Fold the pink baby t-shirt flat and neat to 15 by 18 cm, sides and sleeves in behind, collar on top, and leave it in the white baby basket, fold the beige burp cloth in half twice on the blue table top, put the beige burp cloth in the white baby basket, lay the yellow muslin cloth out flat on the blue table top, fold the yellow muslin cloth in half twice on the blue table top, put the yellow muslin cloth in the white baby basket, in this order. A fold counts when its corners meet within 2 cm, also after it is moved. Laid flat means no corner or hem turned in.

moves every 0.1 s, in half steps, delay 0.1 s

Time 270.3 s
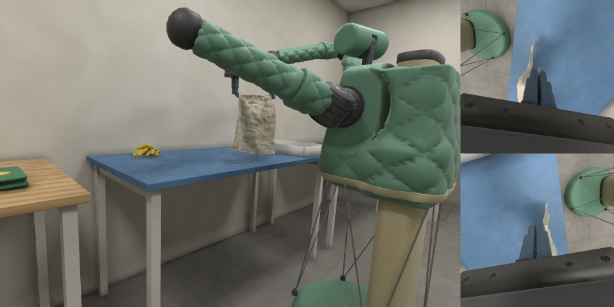C508 R559478632512599507570496428002e672396662 L504478578503600497430504571002e467437460

R479542526496500495500e455528521 L476540525496500497500
R477544531496500495500e453532522 L474540528496502497500
R471544536496500495500e449534522 L467542533494502496500
R464548541494500496500e442538523 L461548539494500496500
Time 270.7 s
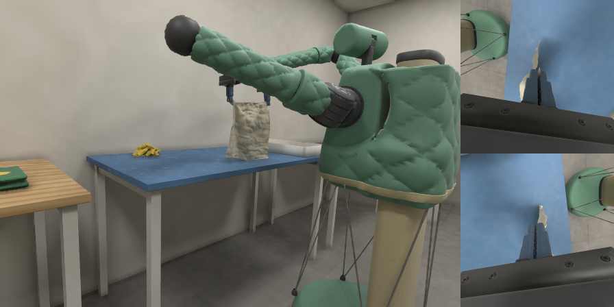C508 R554486638516599504570492429002e663401666 L499486583506600495430508571002e465441465

R462550545493502494500e440542524 L458550542494500496500
R458552547495502494500e436546524 L455550546493500494500
R457550549496500495500e435548522 L455550546493502494500
R458552551494500496500e434550520 L453550547494502496500
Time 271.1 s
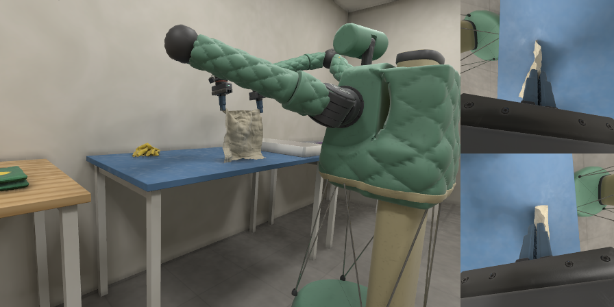C508 R544497647520598499568485428002e652409670 L489497593511599489431515570002e462445475

R459550548493500494500e435552518 L455548546494500496500
R458550547496500495500e433554517 L455548546494500496500
R458550547496500495500e438574527 L453548547494500496500
R457552549496500495500e440590533 L453550547496500495500
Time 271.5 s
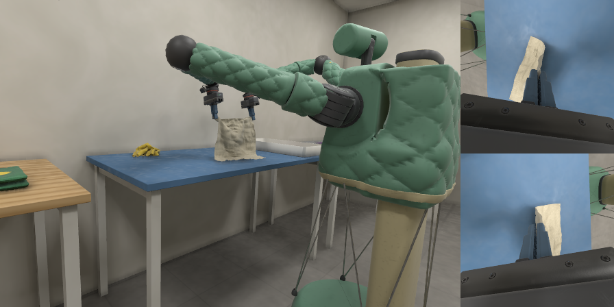C508 R534509657524597495568479429002e641419674 L479509603515598485431521570002e461450486

R453558555496500495500e434588525 L452554552496502495500
R452558556496500495500e427574510 L448554554495502498500
R452556556496502495500e424570503 L448556554495500498500
R452556556496502495500e422572499 L447558552494500496500
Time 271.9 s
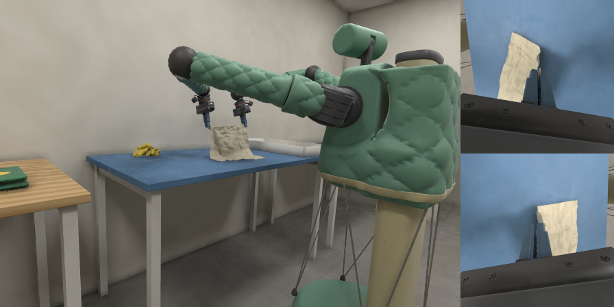C508 R523521669528595491566474430002e628433677 L468521615519596481432527569002e461456500

R451556555496500495500e422576495 L447554552496502495500
R452556554496500497500e421578491 L449552551496502497500
R457550549496500497500e425574487 L454550548495500498500
R462542545496500497500e429572485 L461542543
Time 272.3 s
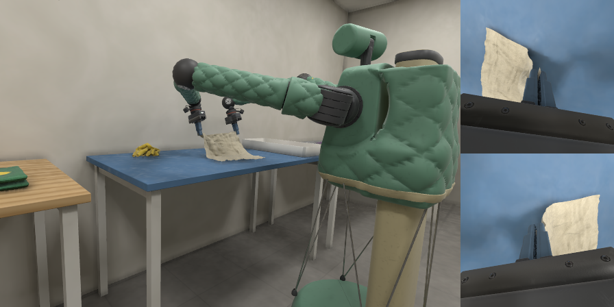C508 R512533680532594487565469430002e615446676 L456534626523595478433532568002e462464515

R470536539e436568486 L465534534497502499500
R480524527499500498500e448556485 L475522523
R491514518e458544487 L486512513
R497506508 L494504505498500501500
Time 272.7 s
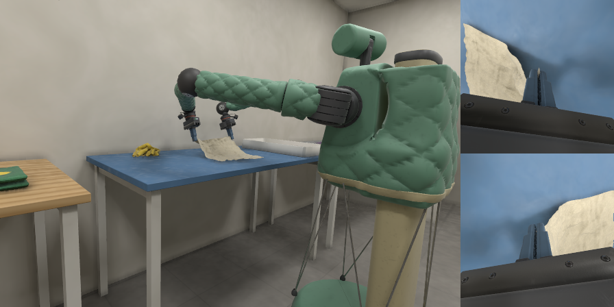C508 R505541688534593485564466431002e608453674 L449541633524594476434534567002e464468523

hold
hold
hold
R511494495502500504500 L506494493504502503500
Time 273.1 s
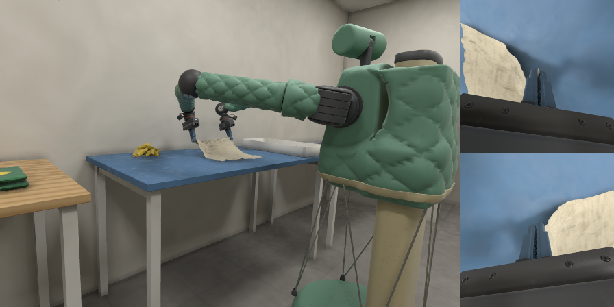C508 R504541688534593486564466431002e607453673 L449541634524594476434534567002e464468524

R518486487506500508500 L512488488508502507500
R530478475512500512500 L521480479512502512500
R539474466517500516500e541462512 L526476472515502517500
R544476461518500520500e549454510 L531478467518502518500
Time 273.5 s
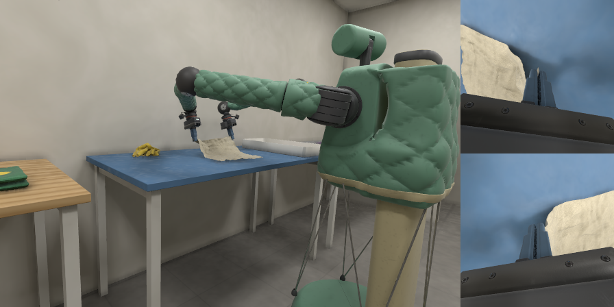C508 R508539684527596492566476429002e617444676 L452539631518597482433525570002e462464513

R543482460518500520500e547466511 L531484467519502517500
R543494460519500517500e550496521 L528494467520502519500
R541498461519500517500e549504523 L528500467518502520500
R542502462518500518500e542492513 L531500467518502520500
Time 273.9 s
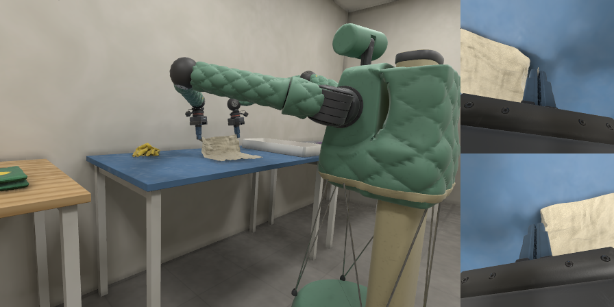C508 R517536674513599507568496427002e631437680 L459537623503600497431504572002e459460498

R543500460518498520500e537478504 L532500465518502520500
R544502457521498521500e530474499 L533502462518502520500
R542502458520500519500e525482501 L531502463518502520500
R541506461518500518500e527512516 L528508467518502520500
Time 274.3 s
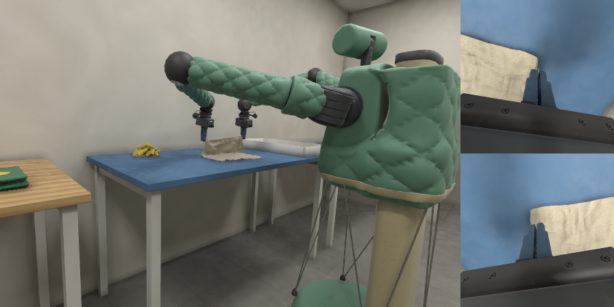C508 R525537665498598522568518428002e640429680 L466538616489599512433484572002e458459484

R539512466518500520500e527526520 L526512470518502520500
R537520467518500520500e517516512 L526516472518504520500
R536522465518500520500e504506505 L524518471517502521500
R536524463516500519500e497508504 L523522469517502521500
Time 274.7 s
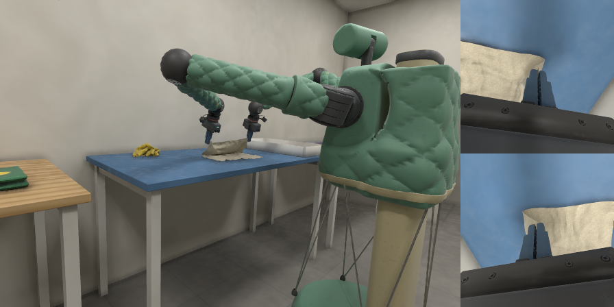C508 R533540657484592535563537432002e646431682 L472541610475593526438464570002e458461474

R536528465516500519500e501534515 L524524471516502519500
R534530468515500517500e504560527 L520522473515502517500
R530528475511500515500e497554521 L520522477512502516500
R530528475511502515500 L520524477510502515500
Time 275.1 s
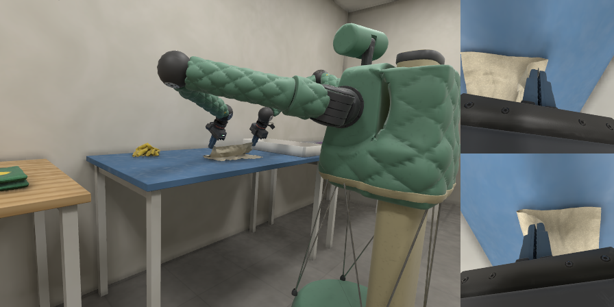C508 R539546650472585545557553437002e647438685 L477547604464586537445448565002e458466467

R527526474510500513500 L518522478510500515500
R529528473510500513500 L517524476508500516500
R530528475510500511500 L517526476507498514500e497522508
R527528478509500509500 L515524480505498515500
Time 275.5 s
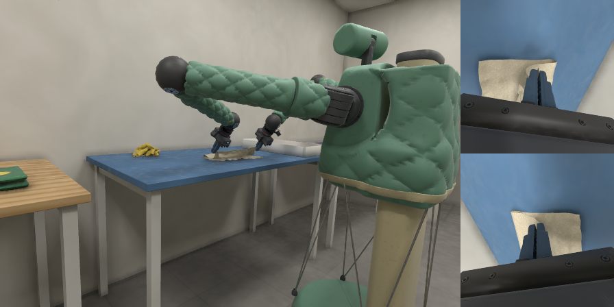C508 R545552644464578551551563441002e644443687 L481552599456579544451439562002e457471465

R523524483507500510500 L514522482504498513500
R518518487505500506500 L508516485502498510500
R514510491504500503500 L505510491500500509500
L502504495
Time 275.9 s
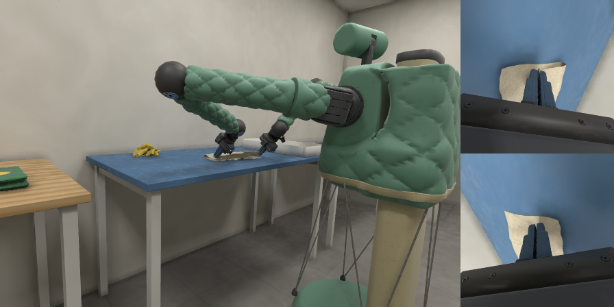C508 R548557640459573555548569445002e642448688 L484557596450573546456433560002e457474466

R506502499 L498500496499498503500
hold
hold
L499500498
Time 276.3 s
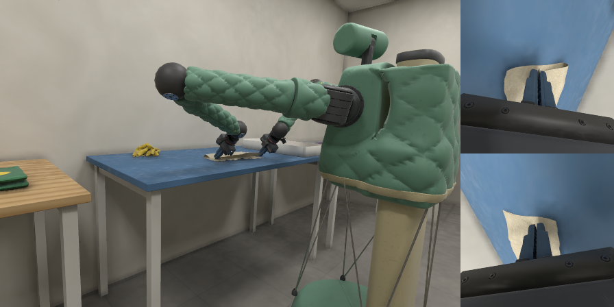C508 R548557640459573555547569445002e641448688 L484558595450573546456433559002e457474466

L500502496499500503510
L499498498499500503508
L497494504498498501509
L497490508
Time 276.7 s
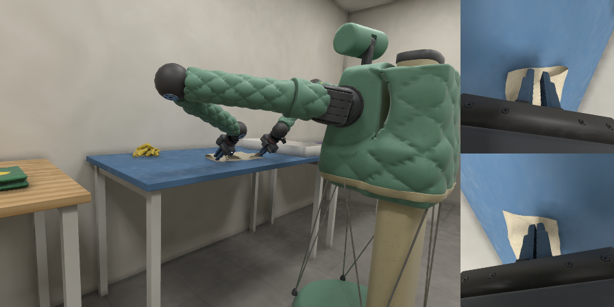C508 R549557640459573555548569445002e642448688 L484558595449573545456433560010e457474466

L496490506501500502517
L498490505
L498490505500500500508
L498490505
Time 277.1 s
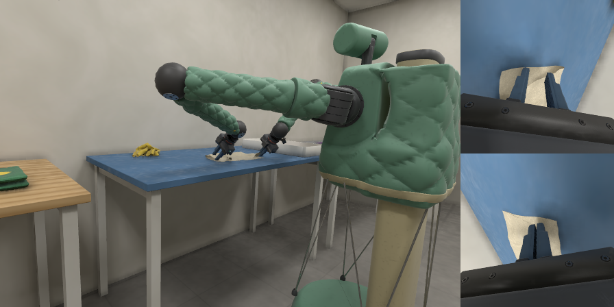C508 R549558640459573555548569445002e642448688 L483557597449573546456432559035e457474466

L500490504
Re502514504 L504488500
R504498500e509526509 L508486494e500492504
R506500499e510534513 L513482490
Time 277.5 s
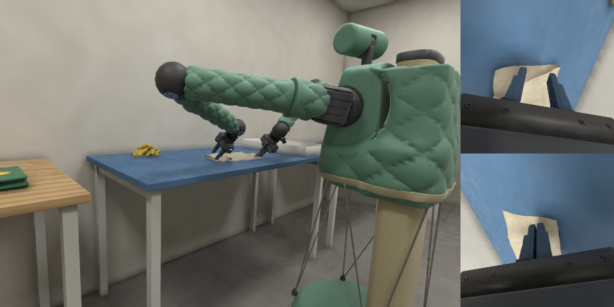C508 R549558640459573555548568445002e643450689 L483555597449573545456432559036e457472466

R506500499e510534513 L516476488
R506500499 L518476487
R506500499 L518476487
L515480489
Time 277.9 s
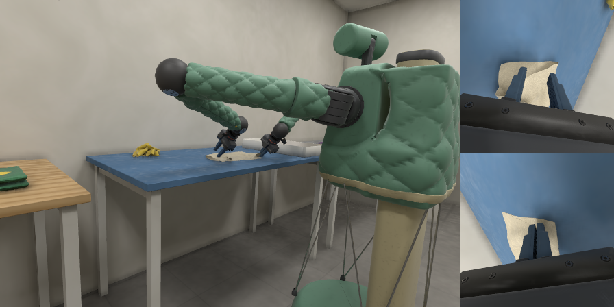C508 R550558640459573555548569445002e645454690 L486550594449573545456432559036e457470464

L510484493
R504498500 L507490497
hold
hold
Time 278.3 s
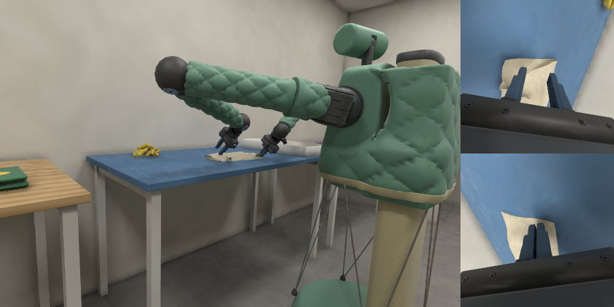C508 R550558640459573555548569445002e645454690 L488548593449573545456432559036e458470463

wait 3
R503498501 L504496503
R504498503 L507496506
hold
hold
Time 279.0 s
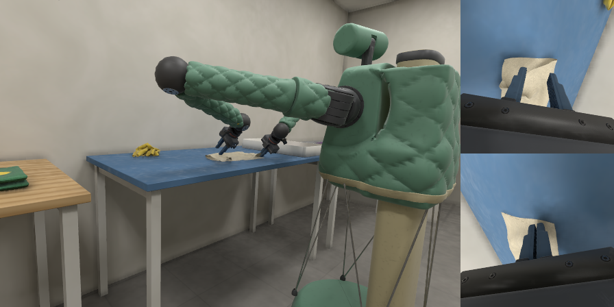C508 R550558640459573555548569445002e645454690 L488548594449573545456432559036e457470464

hold
L504498503496502497497
L507500506491504495500
L511502510485506492500
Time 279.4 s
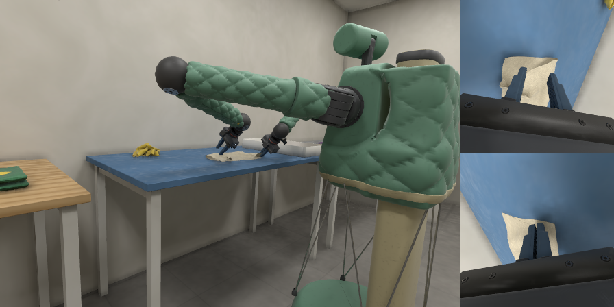C508 R550558640459573555548569445002e645454690 L488548594450575544456434561036e457469465

L513506514481508487485e499480531
L514508515476508483500e500476542
L514510515474510479492e502482546
L515510517474512479500e501484544
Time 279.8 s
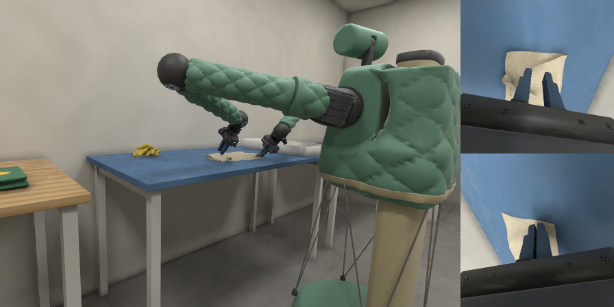C508 R550558640459573555548569445002e645454690 L491551598464587533453453575012e458464472

L516512515474512479496e502488546
L517510516474510477500
L514510515476510478495
L513512514478510477500
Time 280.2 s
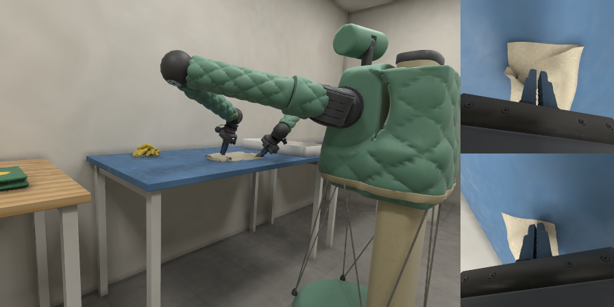C508 R550558640459573555548569445002e645454690 L494554601481597517454476586000e458461481

L511514510479508479500
L507514506483504484500
L505512502488502488500
L504512498490500489500
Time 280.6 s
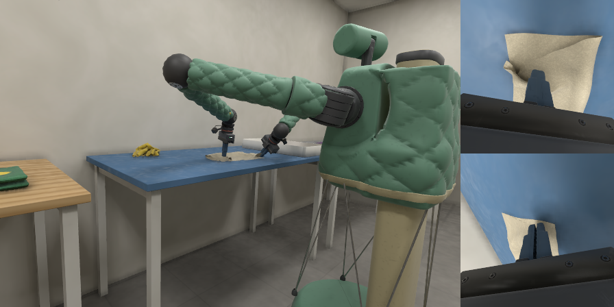C508 R550558640459573555548568445002e645454690 L495557603494600506456492589000e458463487

L502512499491500491500
L502510499
L503506501497500499500e500504518
L502504499e501500515
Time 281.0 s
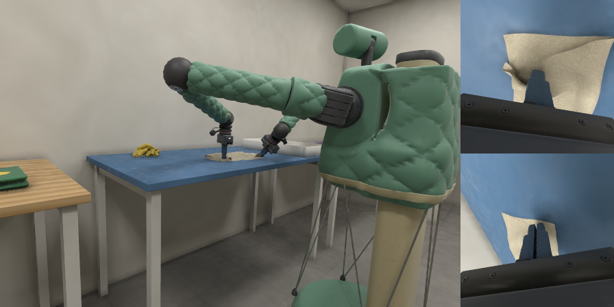C508 R550558640459573555548569445002e645454690 L495560602500600501455499589000e458465489

L503502501e500506513
L503500501500500500500
L502498499
hold
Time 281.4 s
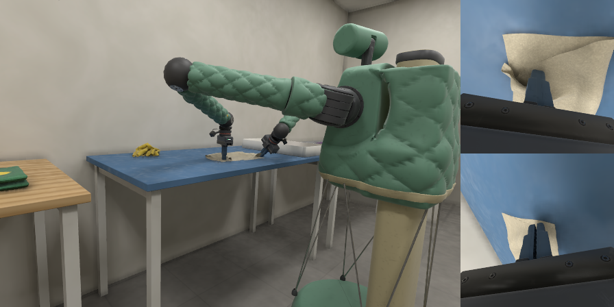C508 R550558640459573555548569445002e645454690 L495561603500600500455500589000e458465489

hold
L501496497500498500500
L499496494500496500500
L495498489500494500500
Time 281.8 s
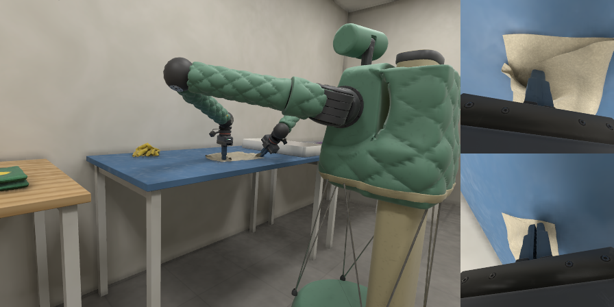C508 R550558640459573555548569445002e645454690 L495561602500600500454500589000e458465488

L494498487500494500500
L493496486500492500500
L492496484500490500500
L492498484500492500500
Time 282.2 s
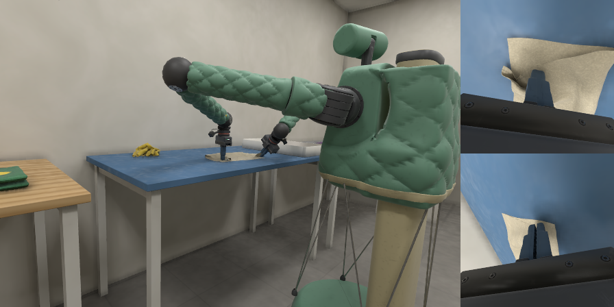C508 R550558640459573555548569445002e645454690 L493561599500600500449500586000e457466484

L492498484500492500500
L490496485500490500500
L491496486499492503500
L494498487499494503500
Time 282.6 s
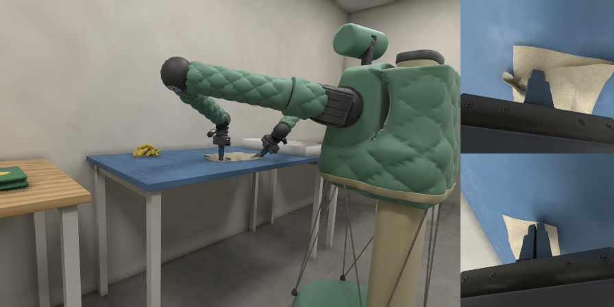C508 R550558640459573555548569445002e645454690 L491561596500600500444500583000e457466480

L498498490500494500500
L498496492
L499496494500498500500
hold
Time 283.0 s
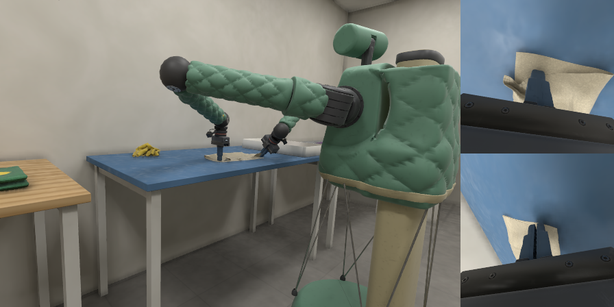C508 R550558640459573555548569445002e645454690 L489561594500600500441500581000e457466478

L502496499
L501490497e502496513
L498480496
L495470494
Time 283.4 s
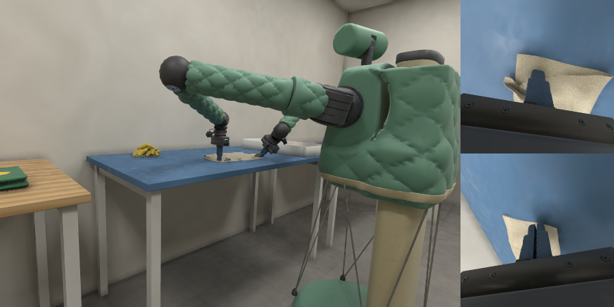C508 R550558640459573555548569445002e645454690 L489559593500600500441500581000e457465477

L491466491
L489464492
L490464494
L493472494
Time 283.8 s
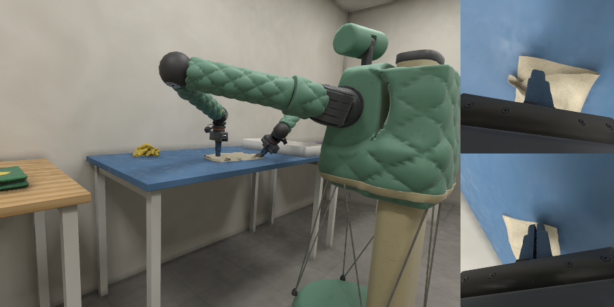C508 R550558640459573555548569445002e645454690 L487553592500600500441500581000e458463473

L497480495
L499488498
hold
L503496501
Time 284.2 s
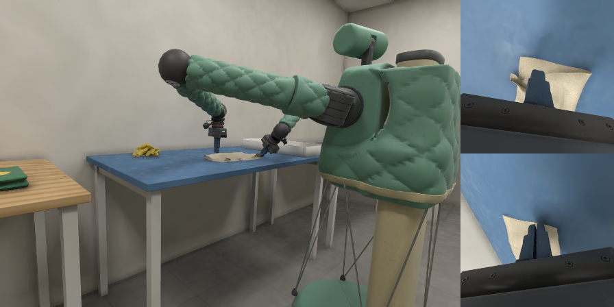C508 R550558640459573555548569445002e645454690 L485550591500600500441500581000e458462472

hold
L504496498500500500510
L505498497500508500506
L510498498500516500509
L515500495503526501500e500502509
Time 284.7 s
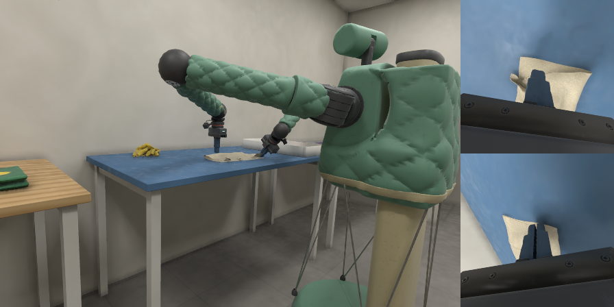C508 R550558640459573555548569445002e645454690 L486550591500600500444500583010e458463472

L517500494504532500512
L517500494504534500500
L519500493503534501505
L519502493503534501500
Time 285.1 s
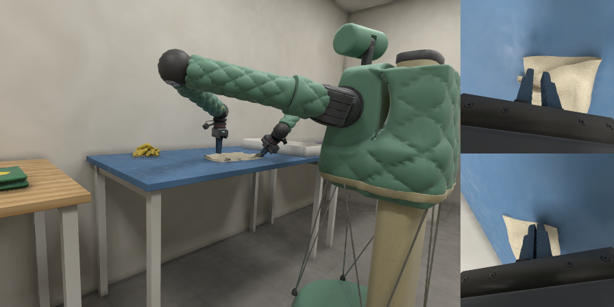C508 R550558640459573555548569445002e645454690 L489551590500600503465497594019e458463470

L519502493503534501505
L519502493503534501500e498504501
L519502493503534501506e499502503
L519504493503532501500e498508505
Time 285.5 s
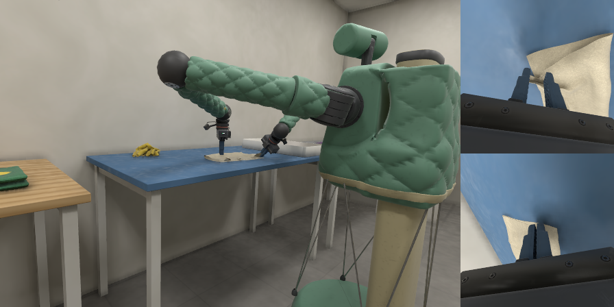C508 R550558640459573555548569445002e645454690 L493552588501600505491495600030e458464468

L519504493503532501500e497510504
L517506494503524501500
L513508496501514502500
L510510498
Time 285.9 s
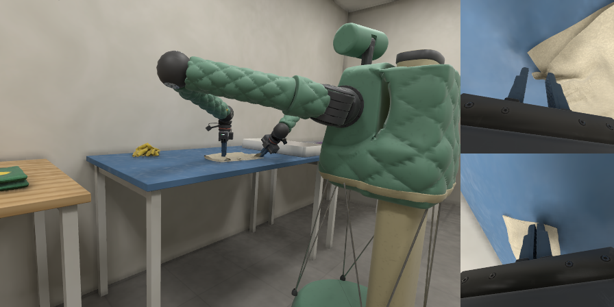C508 R550558640459573555548569445002e645454690 L496554587501600507513493599030e458465468

L510512498
L508512498
L508514498
L505514497
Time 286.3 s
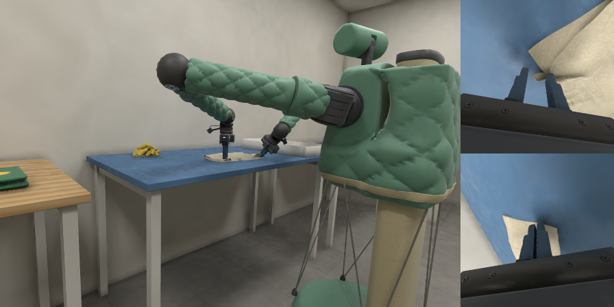C508 R550558640459573555548569445002e645454690 L497557586501600507513493599030e457467468

L504510498
L502508499
L503506501
L503504501
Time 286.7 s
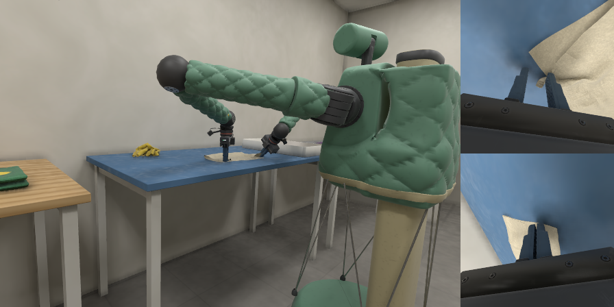C508 R550558640459573555548569445002e645454690 L498560586501600507513493599030e457468469

hold
L502498499
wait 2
L504494498
L504490500
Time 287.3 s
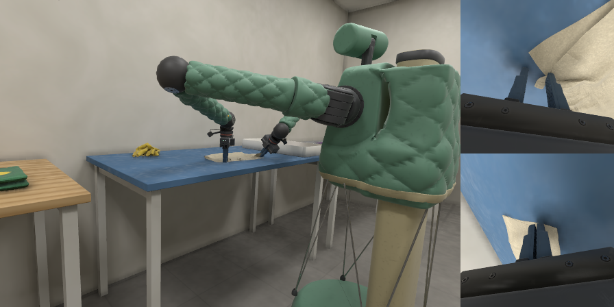C508 R550558640459573555548569445002e645454690 L498561586501600507513493599030e457468469

L506488499
L510490498
hold
hold
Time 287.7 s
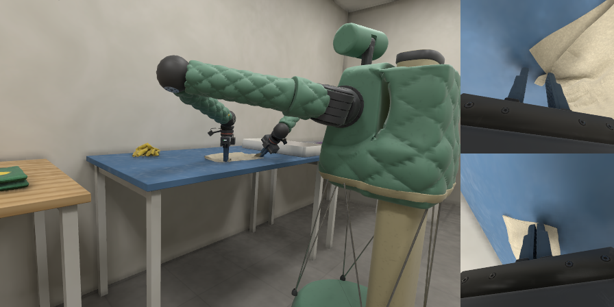C508 R550558640459573555548569445002e645454690 L499559586501600507513493599030e457468469

hold
L504490498
L504484498
L503478496e501490502
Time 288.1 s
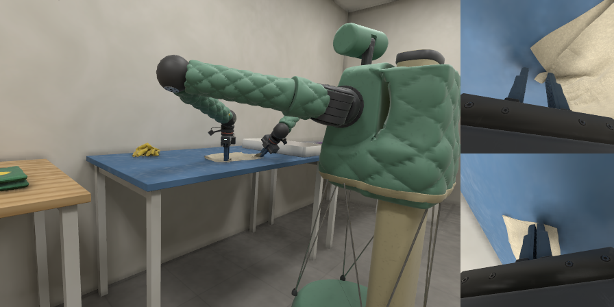C508 R550558640459573555548569445002e645454690 L499558586501600507513493599030e457467468

L505476496
L505476496
L503482496
L502490499
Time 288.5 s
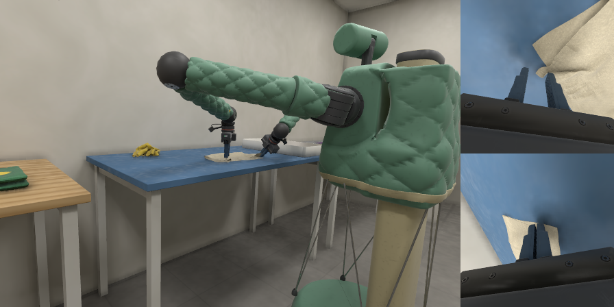C508 R550558640459573555548569445002e645454690 L499554585501600507513493599030e458465467

hold
hold
hold
L504498498500492500500
L505498497499484498500
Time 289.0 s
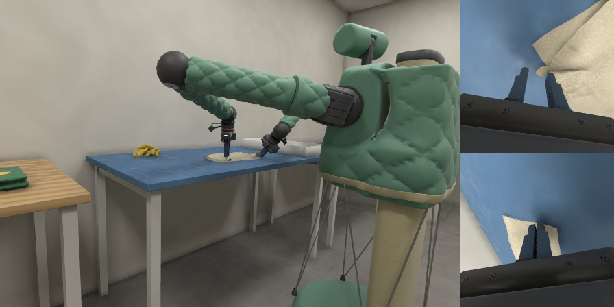C508 R550558640459573555548569445002e645454690 L499554585501600507511493599030e458465467

L507498497496476497500
L507500497496470497500
L506500495495466498500e499498516
L506500495495464498500e499496516
